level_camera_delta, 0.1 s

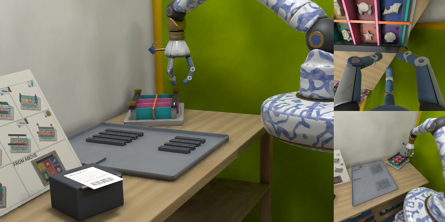R 25 371 1996, -1 100 -3, 51 3 86, 38, tips 0 -27 146, 24 14 147, -24 13 146. Base. Camera 1286, -1 24 97, 100 4 0

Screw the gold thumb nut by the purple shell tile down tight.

R496503521500500500501t500500500i500500500m500500500 B500500500
